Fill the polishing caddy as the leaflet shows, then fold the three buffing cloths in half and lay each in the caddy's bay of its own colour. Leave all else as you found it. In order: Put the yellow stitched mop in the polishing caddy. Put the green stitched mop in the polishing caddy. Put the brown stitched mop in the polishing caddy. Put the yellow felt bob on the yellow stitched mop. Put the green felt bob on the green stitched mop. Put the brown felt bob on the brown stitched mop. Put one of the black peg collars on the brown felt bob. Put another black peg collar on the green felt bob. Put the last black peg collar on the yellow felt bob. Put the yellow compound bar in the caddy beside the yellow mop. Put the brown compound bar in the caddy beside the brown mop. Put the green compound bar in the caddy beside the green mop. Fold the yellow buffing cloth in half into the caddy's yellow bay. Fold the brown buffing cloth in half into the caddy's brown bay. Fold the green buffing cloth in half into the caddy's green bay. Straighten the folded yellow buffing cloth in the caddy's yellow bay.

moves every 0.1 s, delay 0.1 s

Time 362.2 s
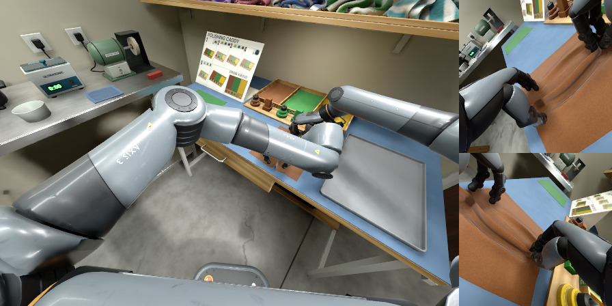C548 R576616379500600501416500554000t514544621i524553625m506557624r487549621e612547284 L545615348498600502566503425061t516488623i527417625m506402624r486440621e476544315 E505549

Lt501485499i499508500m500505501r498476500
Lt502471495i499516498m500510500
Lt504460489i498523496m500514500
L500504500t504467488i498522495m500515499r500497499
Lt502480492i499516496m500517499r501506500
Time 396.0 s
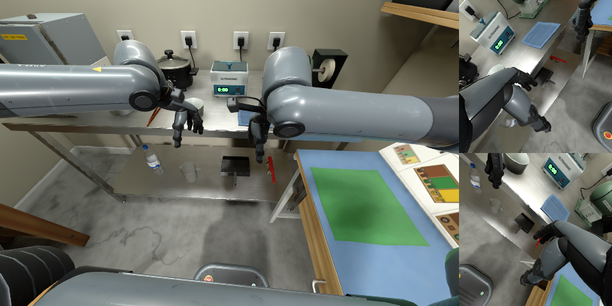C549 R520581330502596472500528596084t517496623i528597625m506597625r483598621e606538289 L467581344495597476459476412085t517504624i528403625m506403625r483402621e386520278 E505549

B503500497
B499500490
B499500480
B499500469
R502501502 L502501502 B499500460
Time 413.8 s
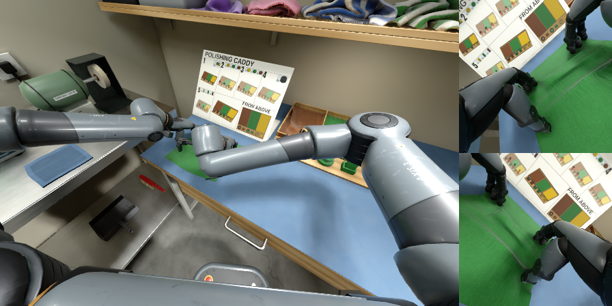C548 R493616350501600502540498592082t517497624i528596625m506596625r483596622e572554310 L455615373501600501437502422088t517507623i528401625m506403625r483402621e387534289 E505549

R501503503t500493499i500503500m500509499r500503500 L501504502i500497500m500488499
R501503503t500490497i500505499m500512499r499506499 L501503502t500507497i500495499m500488499r500495500
R501503502t501492497 L501503502m500489499
R501502502t501492496i500504499m500502500r500505500 L502503502i500497499m500489499r500497500
R501502502t501494497i500503499m500497501 L502503502t500498501
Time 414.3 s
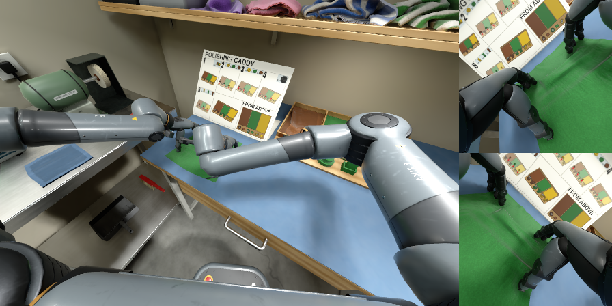C548 R493616351501600502539498592096t517485621i529603624m506610624r482604621e572554310 L456616373501600502437502422096t517515620i529396624m506391624r482396621e388534289 E505549

R501502503t500498500i500504499m500498501r500503500 L502503502i500498499m500493499r500497500
Rt500504502m500498501 L502502502m500495499
Ri500501500 Lm500497500
Li500499500m500499500
Lt499497501m500501500
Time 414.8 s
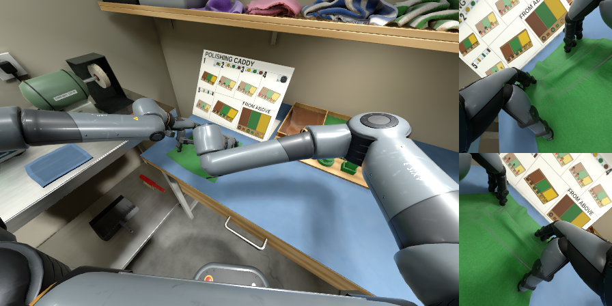C548 R494616352501600502539497592096t517486621i529607623m506607624r482607621e572554310 L456616374501600502437502422096t517515621i529394623m506387624r482393621e388535290 E505549

Rt499501501 Lt499497501m500502500
Lt499496501m500503500
Lm500504501
R501502501t499502500 Lm500505501
Lt500496501
Rm500499500 Lt500496501m500506501
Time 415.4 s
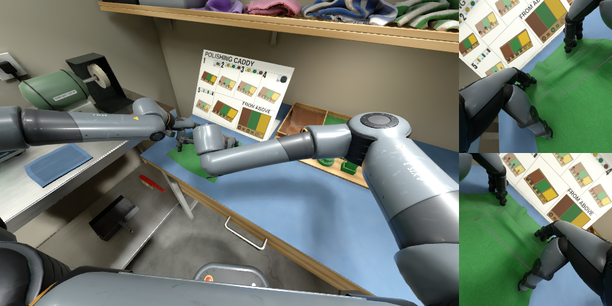C548 R494616352501600502539498592096t517488622i529606623m506607625r482607621e572554310 L456616374501600502437502422096t517513621i529394623m506389624r482393621e388535290 E505549

Lt501495502m500506502
Lm500506502
Rt500501500 Lt501495502m500507502
Rt500502501m500500501 Lt501495501
Rt501503501 Lt501495501m500507501
R500501500 L500502499
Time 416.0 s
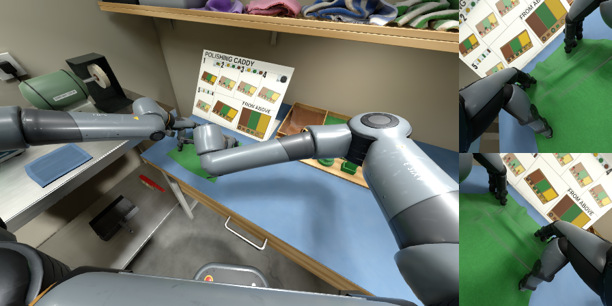C548 R494616352501600502539498592096t517488622i529606623m506607625r482607621e572554310 L456616374501600502437502422096t517511622i529394623m506392625r482393621e388534290 E505549

R500499501t501504500 L500500500
R500497501t501503500 L501498500
R500495501t500499500 L501495500
R500493500t500496500m500500499 L501493499t500501500
R500493500t499499501i500498501m500498499r500498500 L500493500i500502501r500503500
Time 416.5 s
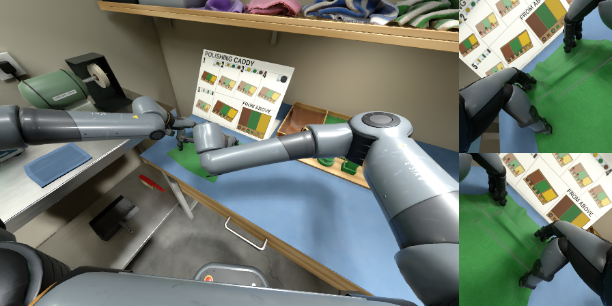C549 R494614352501600502539498592096t517491622i529606623m506607625r482607621e572553309 L456614373501600501437502422095t518507623i529394623m506397625r482393621e388534289 E505549

R501494500t500500501 L500494501501500499500t499503500m500499500
R501496502t500503501i500497501m500497500r500496500 L500495501t499499500i500503501m500501499r500503500
R502497505501500499500t500503501i500499500m500499500r500496500 L501496501501500499500i500503500r500503500
R503497506502500499500t500511502i500497501m500497500r501494500 L501495503502500498500t500495501i500503500m500502499
R504498507503500499500t500504500i500496500m500496500r500497500 L502495503502500498500t500498501i500501500m500501500r500505500
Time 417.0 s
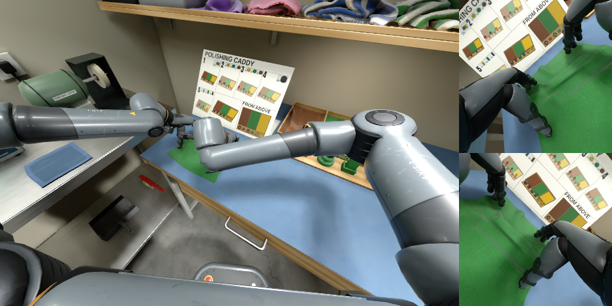C548 R494612353501600502539497592096t517491623i529603624m506604624r482603621e572552309 L457611374502600503437503422094t516509623i529399625m506398625r482397621e388533288 E505549

R504499508503500499500t500504500i499494500m500495500r500495500 L502496504502500498500t500490503i500502501m500503501r501506500
R503500508m500494500 L503496504502500498500t500499500i500497498m500504500r500502500
R503500507502500500500t500502500i500495500m500495500r500495500e501496500 L502496504502500499500t500500499i500498498m500505500r500504500
R503501505t500504501m500498501 L502497504t500501499i500499499m500504500r500504500
R502503503t500514501i499492501m500497500 L503498504t500498499i500503499m500503500
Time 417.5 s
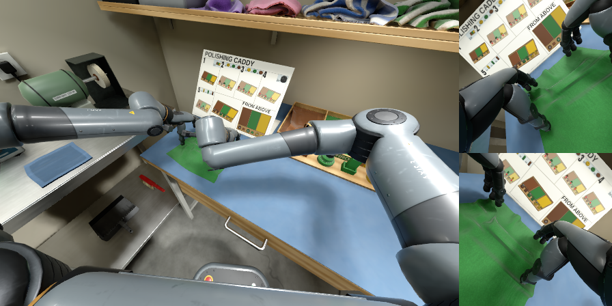C549 R496611357502600507539493592081t517498624i528595625m506596624r483595621e573551309 L458609376506600506437509423084t517504624i528402625m506404625r483403621e388533288 E505549

R501505502t499499500i500499500m500499500 L503499505t500496501i500503501
R500506500t500504500i500496500m500497500 L503500505t500501500i500499500r500500499
R499505499t500494499i500503500m500499500 L502500504t500497500i500502500m500501500
R499503499 L501500502t500486501i499509501m500504500
R500501500i500503500 Lt501474500i499515501m500507500
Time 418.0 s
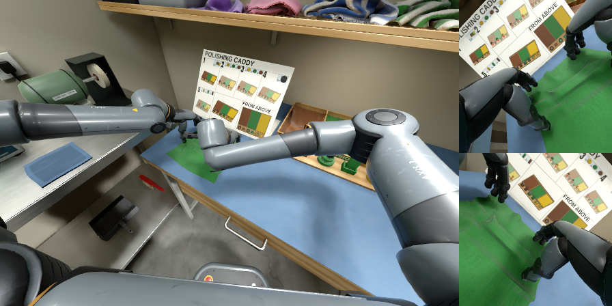C549 R496614358502600507539493592074t517503624i528592625m506594625r483594621e573552309 L459609379505600507437509423078t517500624i528406625m506406625r483406620e389534290 E505549

L500500500t500503499i500499499m500499500r500500501
hold
hold
hold
Li500499500
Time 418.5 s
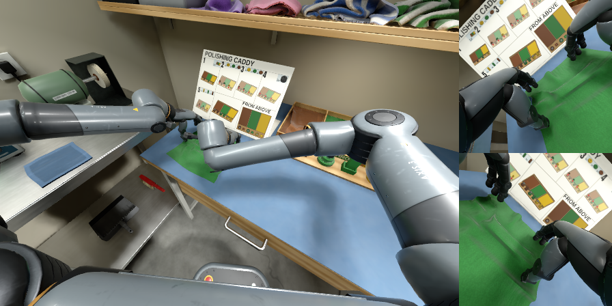C549 R496614358502600507539493592077t517500624i528594625m506594625r483594621e573552309 L459609379505600507437509423075t517498624i528407625m506406625r483406621e389534290 E505549

R500501500
hold
hold
R500501500
hold
R500501500
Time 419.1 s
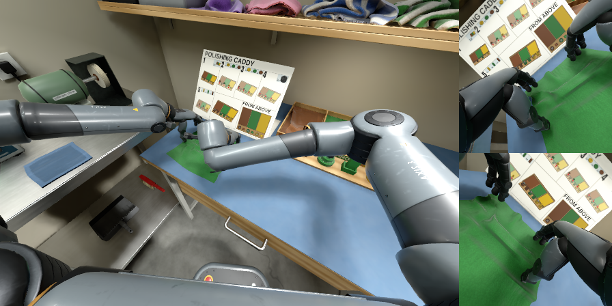C548 R496615358502600507539493592077t517500624i528594625m506594625r483594621e573552309 L459609379505600507437509423078t517500623i528406625m506406625r483406621e389534290 E505549

R500501499
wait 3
R501501501i500501500r500497500
R502501502t500506500i500497500m500498500r500495500
R502501503t500501500i500499500r500498500
R502501503t500504500i500496500m500496500r500498500
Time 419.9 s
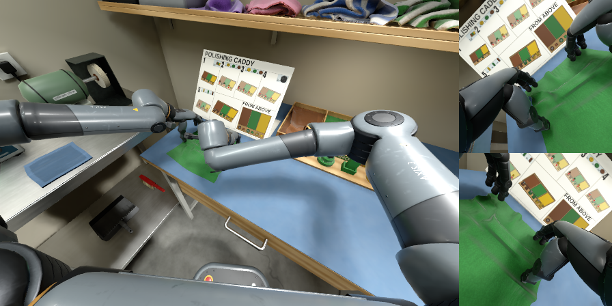C548 R497615358502600507539493592076t517500624i528593625m506593625r483591621e573552309 L459609379505600507437509423078t517500623i528406625m506406625r483406621e389534290 E505549

R503501503i500499500m500499500r500497500
R503501503t500514501i500494501m500497500
R502501503t500503500i500499500
R502501503t500505500i500497500m500496500r500498500
R503501503t500503500i500499499m500497500
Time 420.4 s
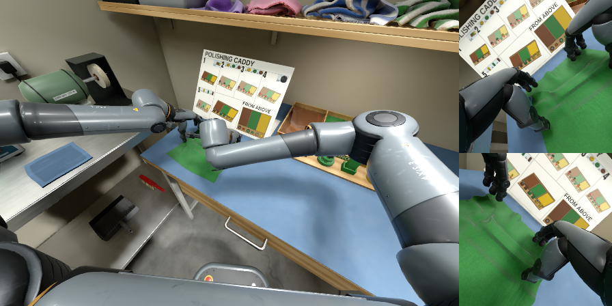C548 R498615360502600507539493592069t517503624i527589625m506589625r484588621e574552309 L459609379505600507437509423078t517500623i528406625m506406625r483406621e389534290 E505549

R503501503t500505500i500498499m500496500r500497500
R502501503i500497500
R502501503t500505500i500496500m500497500r500497500
R502501503t500505500
R502501503t500506500i500496500m500497500r500497500
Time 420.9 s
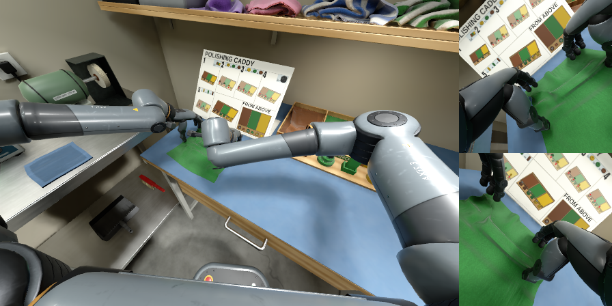C548 R499615361502600507539493592063t517504624i527584625m506584625r484584621e574552309 L459609379505600507437509423078t517500623i528406625m506406625r483406621e389534290 E505549

R502501503
R502501503t500506500i500497500m500497500r500497500
R502501503t500506500i500498500
R502502503t500506500i500497500m500497500r500497500
R502502503t500506500
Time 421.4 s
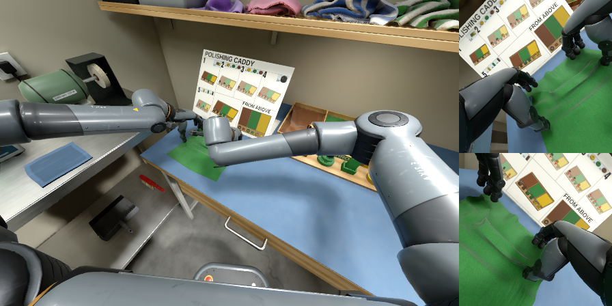C548 R500615362502600507539493592056t517507623i527580625m506581625r484580621e575552309 L459609379505600507437509423078t517500623i528406625m506406625r483406621e389534290 E505549

R503502503i500498500r500495500
R503502503t501519499i499491499m500495499r501494500
R503502504t500503500i500499500m500499500r500496500
R503502504t500513499i500494499m500496499r500495500
R503502503t500504500i500499500m500499500r500499500
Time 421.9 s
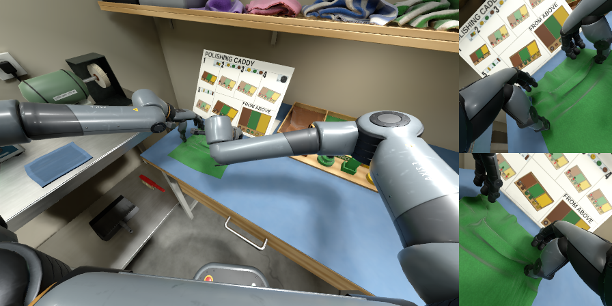C548 R501615364502600507539493592046t517513623i526574625m506576624r485574621e575552309 L459609379505600507437509423078t517500623i528406625m506406625r483406621e389534291 E505549

Rt501518498i499491499m500496499r500497500
Rt502528494i499486497m500493499r500497500
Rt500506499i500498500m500499500r500499500
Rt499491502i501509501m500503501r500504500
R499499500t498482503i501512502m500504501
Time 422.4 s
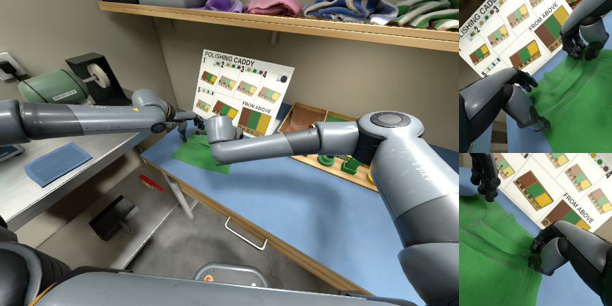C549 R501615364502600507539493592021t518531621i525565623m506572624r485571621e575553308 L459609379505600507437509423078t517500623i528406625m506406625r483406621e389534290 E505549

Rt499488502
Rt499491501
Rt500493501
Ri500499500r500499500
R500502499499499500500
Rt500498500i500501500r500498500
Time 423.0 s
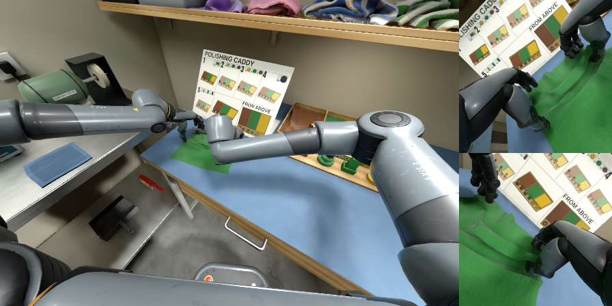C548 R501615365502600507539493592039t517519623i526574625m506574624r485574621e575552309 L459609379505600507437509423078t517500623i528406625m506406625r483406621e389534290 E505549

R500502499498500500500t500504500i500498500m500499500r500495500
R500502499498500501500t500502500m500498500r500499500
R500502499498500501500t500505500i500497500m500499500r500497500
Rt501512498i499493499m500496500r500497500
R500502501499500500500t500499500i500500501m500499500r500501500
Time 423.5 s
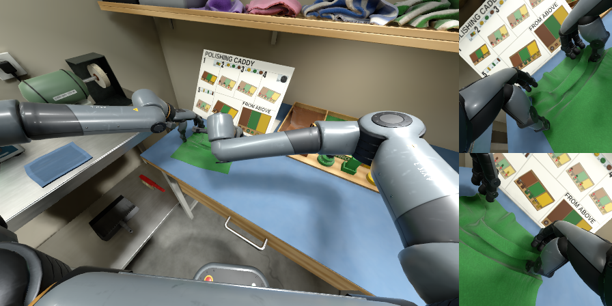C548 R501615364501600504539496592034t517522623i526572624m506573624r485571621e576553309 L459609379505600507437509423078t517500623i528406625m506406625r483406621e389534290 E505549

Ri500502500
Rt500494501
R500501499t500494501
Rt500494501
R500501499t500494501
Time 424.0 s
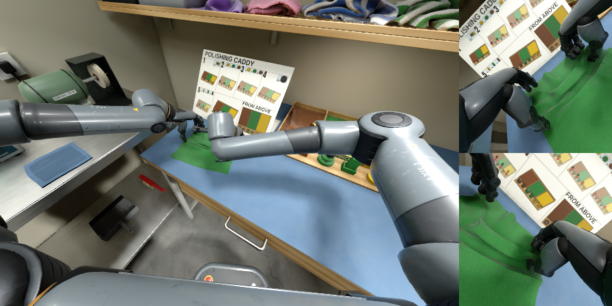C548 R501615364501600503539497592032t517523623i526572624m506572624r485572621e576553308 L459609379505600507437509423078t517500623i528406625m506406625r483406621e389534290 E505549

Rt500498500i500499500m500498500r500498500
Rt500501500m500499500r500495500
R500501498t500508499i500496500m500498500
Rt500499500i500501500m500501500r500499500
Rt500505499i500497500m500498500r500497500
Rt500499500i500499500r500501500
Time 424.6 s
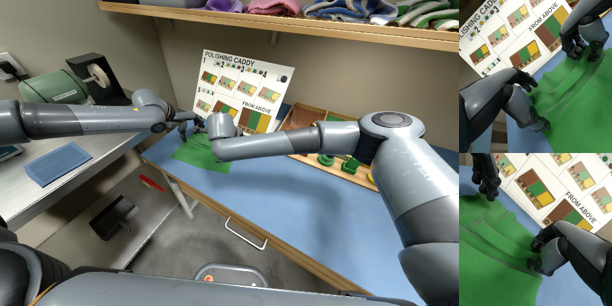C548 R501615364501600503539497592028t517526623i526571624m506571624r486568621e576553309 L459609379506600507437509423078t517500623i528406625m506406625r483406621e389534290 E505549

R500501500t500501500i500499500m500499500r500498500
Rt501510498i500495499m500498499r500498500
R500501499t500500501i500499500m500499500r500499500
Rt500507499i500496500m500497500r500497500
Rt501512497i499493498m500495499r500497500
Rt501514496i499491498m500495499r500496500
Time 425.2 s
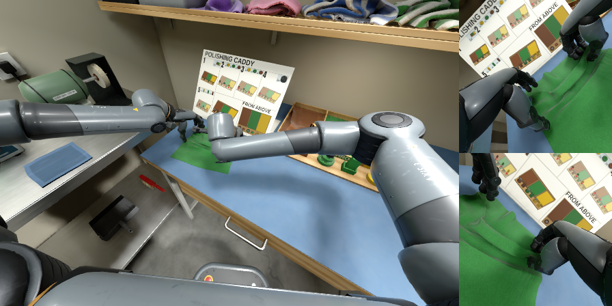C548 R501615364501600503539497592019t517531623i525566624m506567624r486565621e576553308 L459609379505600507437509423078t517500623i528406625m506406625r483406621e389534290 E505549

Rt501512496i499492498m500495499r500497500
Rt500508497i500495499m500496499r500497500
R500500499t500507498i500495499m500496499r500497500
Rt501508497i500494498m500496499
R500500499t502512495i499491497m500495499r500498500
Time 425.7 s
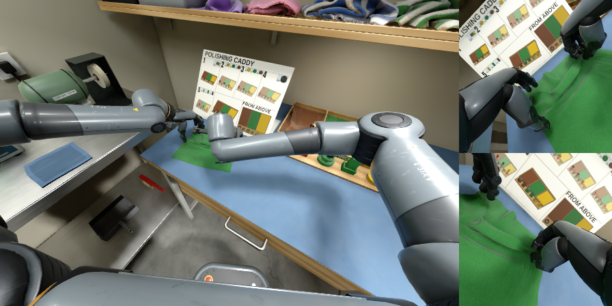C548 R501616363501600503539497592000t517543619i525559623m506561623r486560621e576553308 L459609379505600507437509423078t517500623i528406625m506406625r483406621e389534290 E505549

R500500499t503515493i499489496m500494498r500498500
R500500498t503519491i499486495m500493498r500498500
Rt504521490i499484494m500493498r500498500
R499500499t504523488i499483493m500492497r500498500
R499501499t504524488i498482493m500491497r500498500
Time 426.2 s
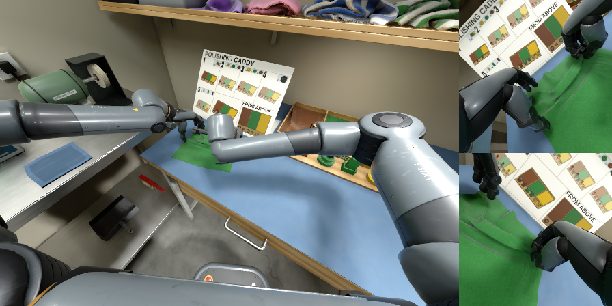C548 R501616363501600503539497592000t517544619i525559623m506559623r487557621e576553308 L459609379505600507437509423078t517500623i528406625m506406625r483406621e389534290 E505549

R500501498t504524487i498481492r500498500
R500501498m500490496r500498500
Rt505525487i498480492m500489496r500498500
hold
hold
Rt505526486i498479491m500488495r500498500
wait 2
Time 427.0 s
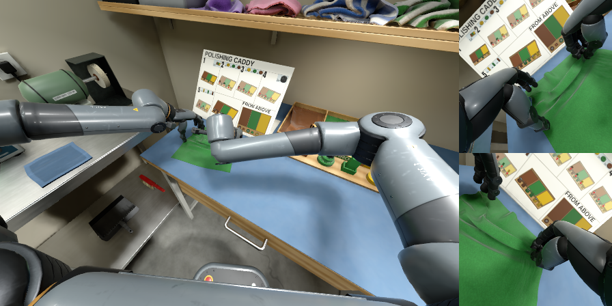C548 R501615363501600503539496592000t516545620i525558624m506558624r487552621e576553308 L459609379505600507437509423078t517500623i528406625m506406625r483406621e389534290 E505549

Rt505527485 L503501501
L506501502
Ri498478490 L508501502
L507502502
L504505501
L501508500
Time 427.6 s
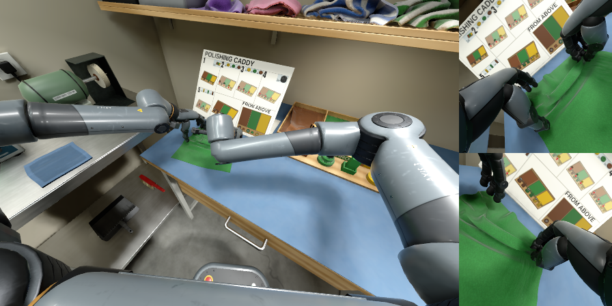C548 R501615363501600503539496592000t516545620i525558624m506558624r487552621e576553308 L462609380505600507437509423078t517500623i528406625m506406625r483406621e390534292 E505549

L500508500
L500507500
L500505500
L500504500
hold
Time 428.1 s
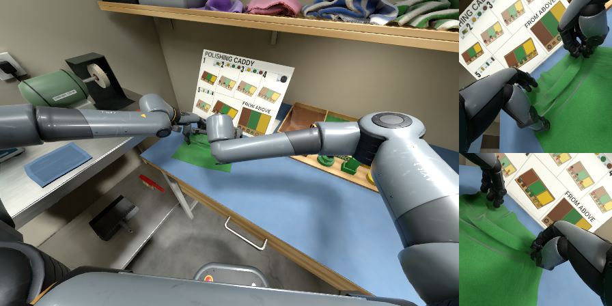C548 R501615363501600503539496592000t516545620i525558624m506558624r487552621e576553308 L462613380505600507437509423078t517500623i528406625m506406625r483406621e390536293 E505549

hold
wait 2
L500501500
hold
L500501501
L500501501
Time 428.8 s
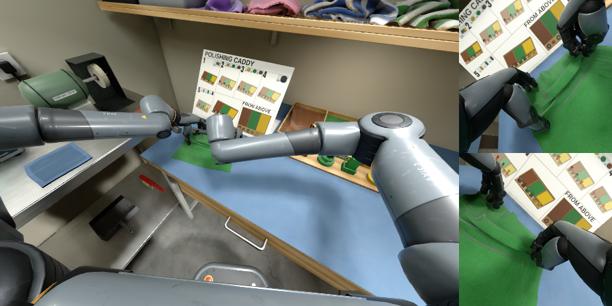C548 R501615363501600503539496592000t516545620i525558624m506558624r487552621e576553308 L462614380505600507437509423078t517500623i528406625m506406625r483406621e390537293 E505549

L500501500
L500501500
L500501500
L500501500
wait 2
L501501501t500498500i500502500m500501500r500502500
L501501502t500497500i500503500m500503500
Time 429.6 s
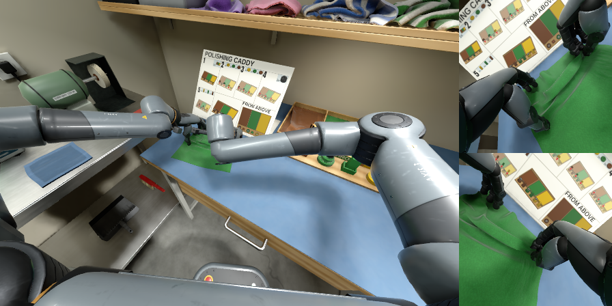C548 R501615363501600503539496592000t516545620i525558624m506558624r487552621e576553308 L462614380505600507437509423078t517501623i528406625m506406625r483406621e391537294 E505549

L501501503t500493501i500504501m500502500r501506500
L501501504t500496500i500503500m500502500r500501500
L501501504t500493501i500503500r500505500
L501501504t501485501i500507500m500503500r500504500
L501501504501500499500t500496501i500501500m500501500r500502500
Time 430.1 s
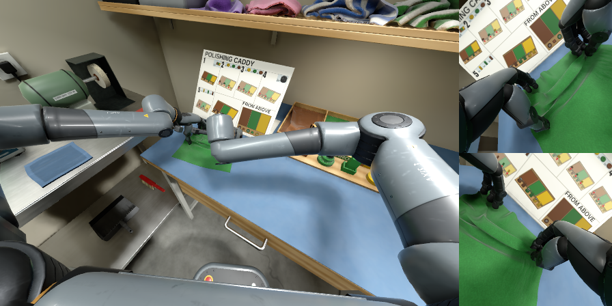C548 R501615363501600503539496592000t516545620i525558624m506558625r487552621e576553309 L463614382505600506437508423070t517498624i527412625m506409625r484412621e392537295 E505549

L502502503t500488500i500505500m500503500r500504500
L502502503t500502500i500499500r500501500
L501502504t500495500i500503500r500504500
L501502505t501482499i499510499m500506499r500504500
L501502504t500496500i500502500m500505500r500502500
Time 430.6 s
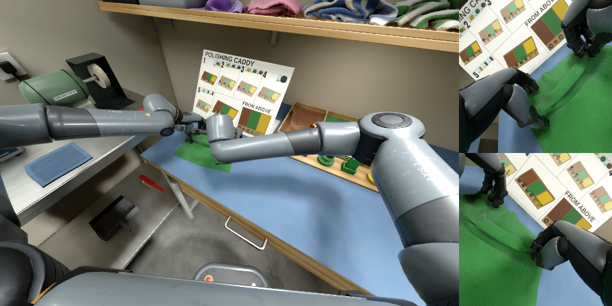C548 R501615363501600503539496592000t516545620i525558624m506558625r487552621e576553309 L464614383505600507437509423063t517495624i527418625m506413624r484417621e392538296 E505549

L501502504t500491500i500504500r500505500
L502502504t500501500i500497500r500501500
L501502504t500497500i500503500r500504500
L501502504t500489500i500506500m500502500r500504500
L501502504t499495500i500499500m500503500r500500499
